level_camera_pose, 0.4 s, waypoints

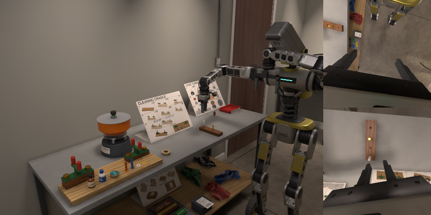R 287 601 1749, 0 100 0, -53 0 -85, 35. L 595 381 1448, 0 100 0, 67 0 -74, 110. Base. Camera 773, -1 31 95, 100 3 0
R572650687500600500447500415035 L649595612500600500567500426110 B500500500

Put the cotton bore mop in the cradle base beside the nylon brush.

R574665697500600500437500422035
